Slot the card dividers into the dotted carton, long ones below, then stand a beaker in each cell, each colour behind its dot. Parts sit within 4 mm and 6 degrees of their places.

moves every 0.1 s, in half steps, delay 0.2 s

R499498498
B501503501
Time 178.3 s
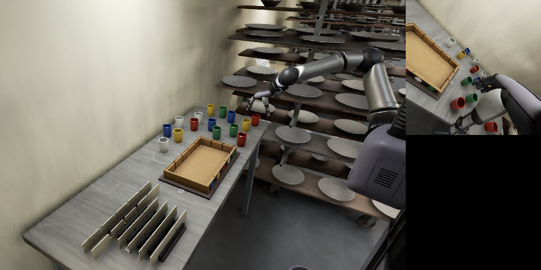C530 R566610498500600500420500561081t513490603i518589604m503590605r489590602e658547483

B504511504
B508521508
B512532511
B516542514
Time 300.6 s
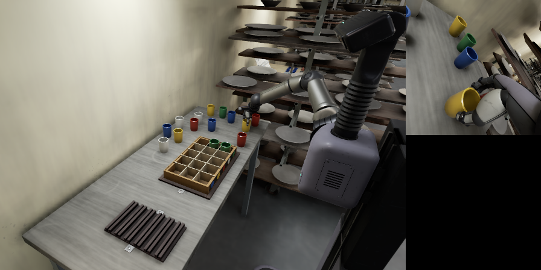C530 R570659569500600500493500600042t513509605i520564606m505565605r492534553e620575503

R499444496r500500498
R499424496
R498410491r500500498
R485414469500498500500
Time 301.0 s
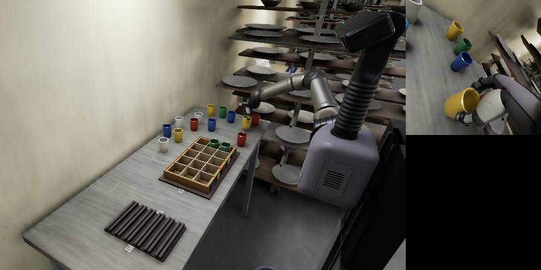C530 R570650569500600500493500600042t513509605i520563606m505564605r492534551e623572502

R472432443500496500500e514460479
R456458416500494500500r500501498e506462479
R446478399501494498500e495462478
R443492389501492498500e483464479
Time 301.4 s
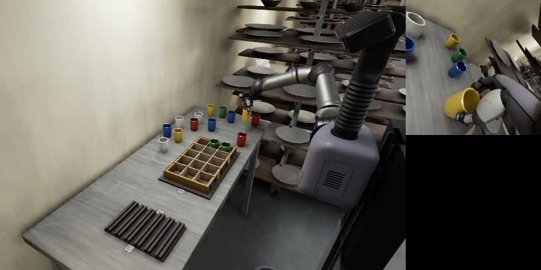C530 R566638563500600500492500600042t513509605i520563606m505564605r492534549e626566499

R440496385500492500500e476466481
R440498385500492500500t500513499r500501499e472468482
R440498385498492499500e465470482
R440498385498492499500e459474483
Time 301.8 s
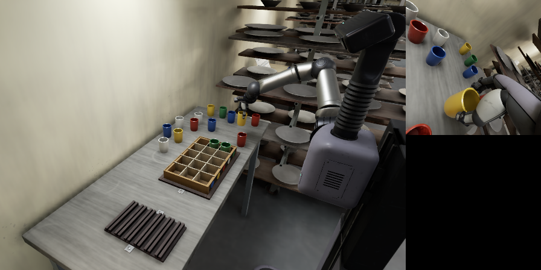C530 R556636543500600501487499599042t513509605i520563606m505564605r491535547e624559495

R440498385498492499500
R440498385500492500500
R442500385500492500500
R440500385499492502500e438480475
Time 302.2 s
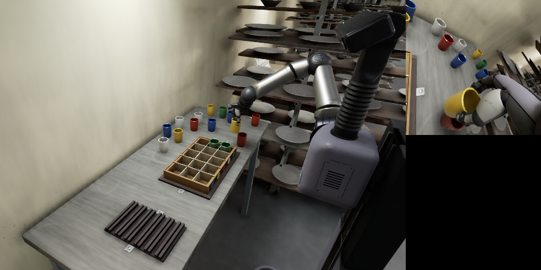C530 R546636523500600500482500598042t513509605i520563606m505564605r491535547e616554491

R440498385498492501500e437484473
R442498385498492499500e434486468
R442498385498492499500e430488461
R440498385500492500500e427490456
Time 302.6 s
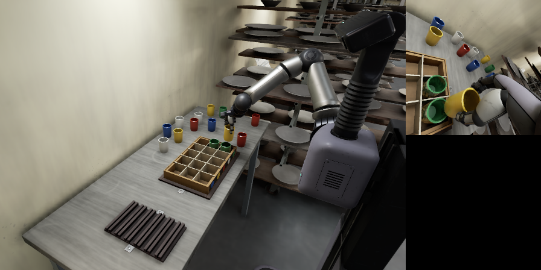C530 R535636502500600500477500597042t513509605i520563606m505564605r491535547e604550486

R440498385500492500500e426492453
R440498385500492500500e427496449
R442500385499492502500e430500446
R443502389499492502500e434506445
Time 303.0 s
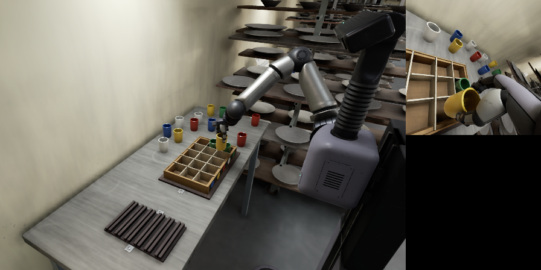C530 R525636481500600501473500596042t513509605i520563606m505564605r491535547e591547478

R448506399e437510448
R462510424
R476514450
R490510477
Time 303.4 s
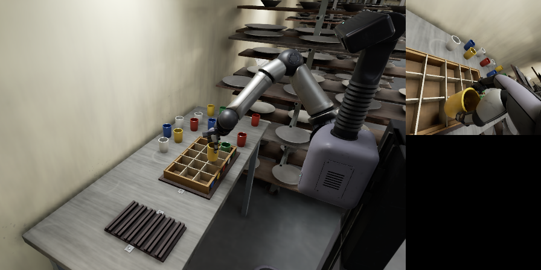C530 R515637462500600501469499595042t513509605i520563606m505564605r491535547e579548468

R496504491
hold
R501498498500498500500
hold
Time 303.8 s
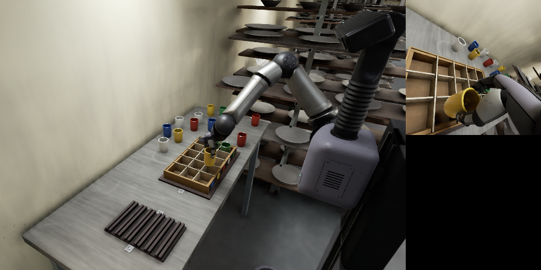C530 R513639458500600500469500595042t513509605i520563606m505564605r491535547e574550464

hold
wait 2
R502498501
hold
hold
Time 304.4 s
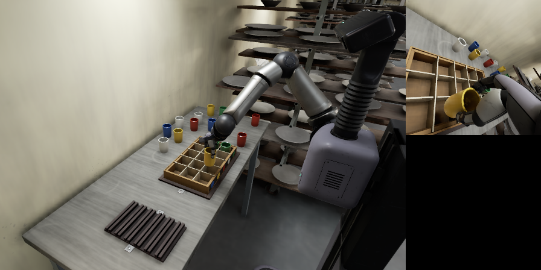C530 R513639458500600500468500595042t513509605i520563606m505564605r491535547e574550464

R502498499
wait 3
R501516498501500498500
R499534498501500496500
R499560498
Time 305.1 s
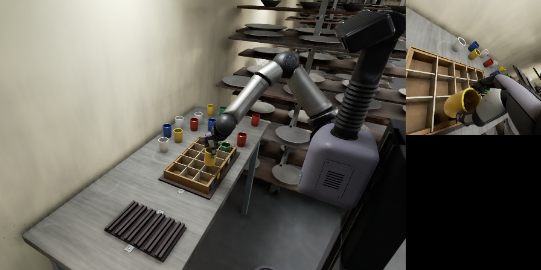C530 R513639458500600500468500595042t513509605i520563606m505564605r491535547e574550464

R499576498e458540495
R501576498501500498500
R502564499
R502542499
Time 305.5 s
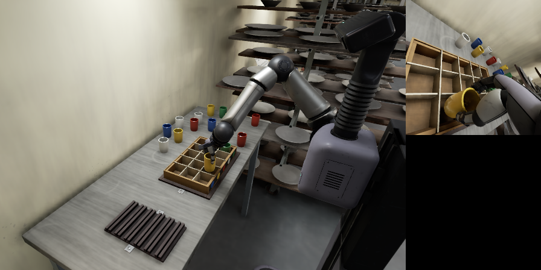C530 R513648458502600501468500595042t513509605i520563606m505564605r491535547e569554463

R503524497
R501510498
hold
hold
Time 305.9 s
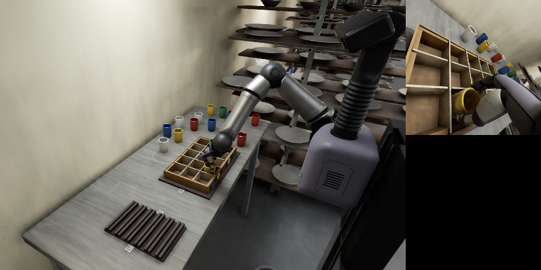C530 R513658458502600501468500595042t513509605i520563606m505564605r491535547e564559462

Rt500510499i499495499m500495499r500501500
Rt500503500i500498500m500498500r500501500
Rt500499500i500501500m500501500r500499500
Rt500498500i500502500m500502500r500499500
Rt500497500i500504500m500504500
R501498498t500496500i500505500m500505500
Rt500492500i500512500m500511500r500499504
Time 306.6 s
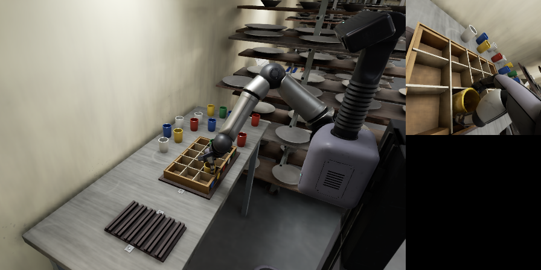C530 R513658458502600501468500595047t512506605i520565606m505566606r491535547e564559462

Rt500495500
Rt500498500r500499505
Rt500501500r500499505
Rr500500505
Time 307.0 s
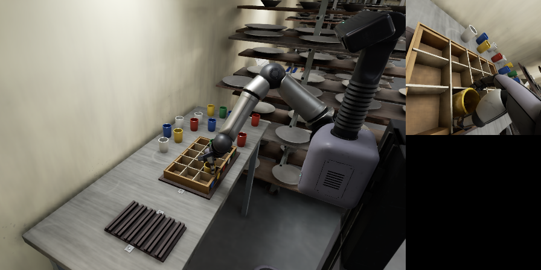C530 R513658458502600501468500595063t512500605i520576606m505576606r492534550e564559462

R501496498
R501492498
R501480498
R502468501
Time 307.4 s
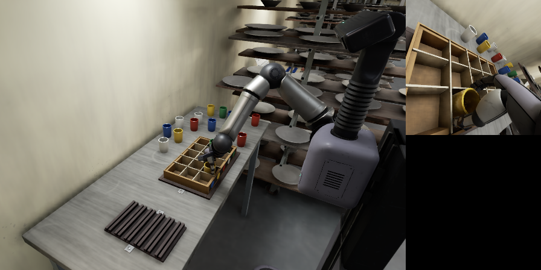C530 R513658458502600501468500595063t512501605i520577606m505577606r492534555e564559462

R506454508
R513446520e540470521
R530452549e554470539
R549468579e566474555
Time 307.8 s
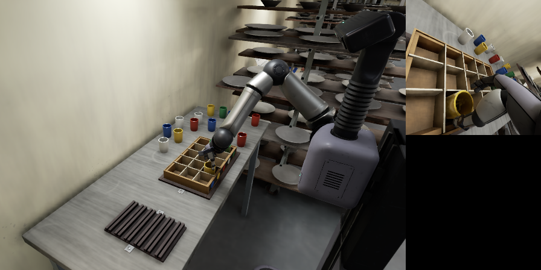C530 R514652459502600501468500595063t512501605i520577606m505577606r492534555e567556462

R564484602e575478561
R570494612e579486562
R571498614e583492561
R571498614
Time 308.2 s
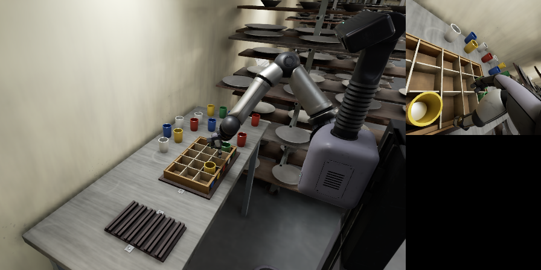C530 R522646474502600501468500595063t512501605i520577606m505577606r492534555e578551471

R570498612
R570498612499500502500
R569500614e590510545
R571500614e587514540
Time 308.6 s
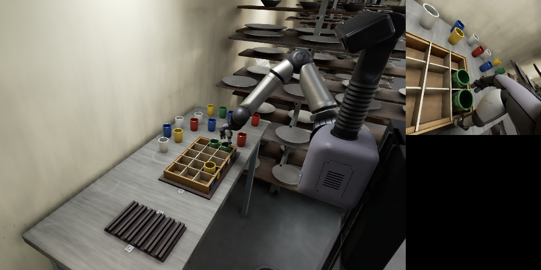C530 R534646495502600500468500595063t512501605i520577606m505577606r492534555e593550481

R571500614e582516532
R569498614e576518524
R569498614
R569498614
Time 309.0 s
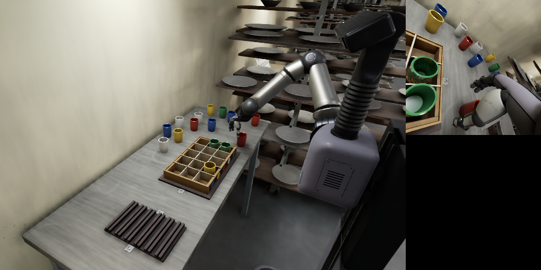C530 R547647516501600500468501595063t512501605i520577606m505577606r492534555e609552489

R569498614
R569498614e518504501
R570498612e487492494
R569496614e474494497
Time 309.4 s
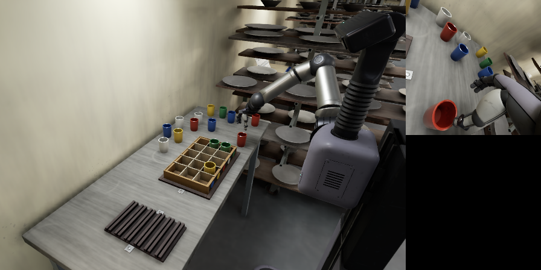C530 R560647540501600499468501595063t512501605i520577606m505577606r492534555e621555492

R567494615
R566496617501500502500
R569498616501500502500
R571500614e565592542
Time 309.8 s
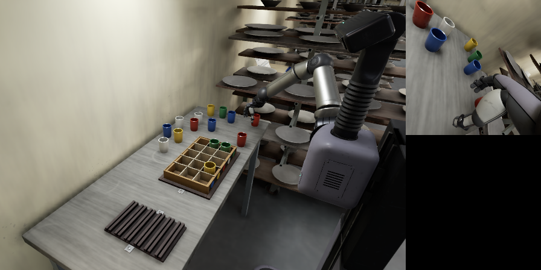C530 R571646558501600500468501595063t512501605i520577606m505577606r492534555e619555492

R566502609e552600539
R561508599
R548516575
R533520546
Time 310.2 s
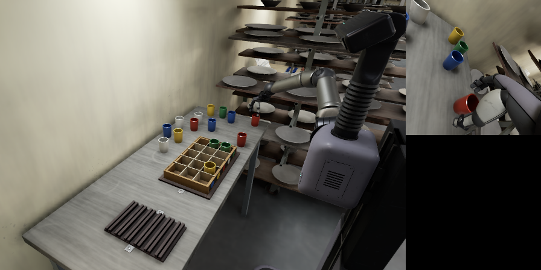C530 R582647579500600500468500595063t512501605i520577606m505577606r492534555e629571500

R515514521
R505504505
hold
hold
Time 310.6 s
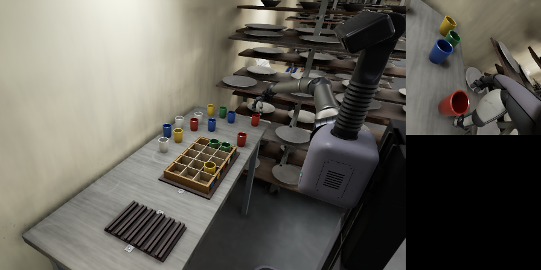C530 R588650588500600500468500595063t512501605i520577606m505577606r492534555e630582504

hold
hold
hold
R497498495
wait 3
